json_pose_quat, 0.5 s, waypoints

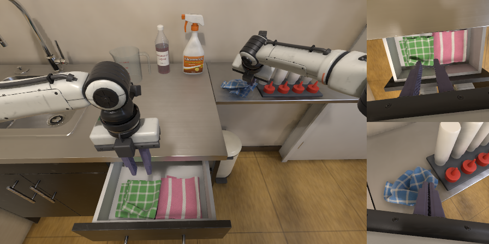R 765 -284 980, 57 -34 -75, -56 -83 -5, 2. L 374 112 960, -2 -2 -100, 6 -100 2, 28. Base. Head 0 46. Camera 151 0 1371, 70 0 -72, 0 -100 0
{"right": {"position": [0.765, -0.284, 0.980], "rotation": [0.081, 0.891, -0.284, 0.345], "gripper": 0.002}, "left": {"position": [0.374, 0.112, 0.960], "rotation": [0.011, 0.999, 0.028, -0.009], "gripper": 0.028}, "base": [0.000, 0.000, 0.000], "head": [0.001, 0.801]}

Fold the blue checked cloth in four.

{"right": {"position": [0.745, -0.264, 1.030], "rotation": [0.030, 0.874, -0.345, 0.341]}, "left": {"position": [0.399, 0.122, 0.985], "rotation": [0.062, 0.986, 0.142, -0.055]}, "head": [0.001, 0.799]}
